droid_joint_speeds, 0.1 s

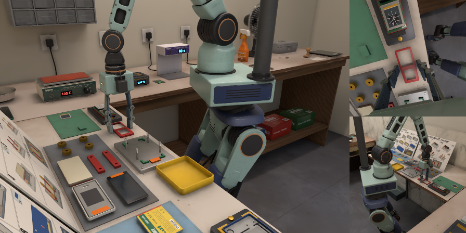R joints -18 30 -9 130 13 20 66, 385 66 21, 0 0 -100, -93 -38 0, 59. Torso joints 399. Base. Camera 374 976 414, -18 -91 -38, -98 20 0

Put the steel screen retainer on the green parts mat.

[-0.08, -0.20, -0.09, 0.03, -0.05, 0.17, 0.05, 0.57, 0.001, 0.000, 0.000, 0.00]
